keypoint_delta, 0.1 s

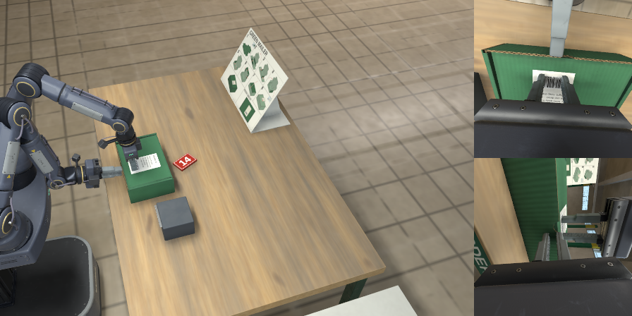R -418 1280 1164, 91 21 35, 20 -98 8, 12. L -364 1260 1183, 3 100 1, -35 0 94, 30. Base. Camera 1350, 2 72 70, 100 -3 0

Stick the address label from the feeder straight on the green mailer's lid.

R502499500498504500500496500 L500489502493501502497501494 B500500500
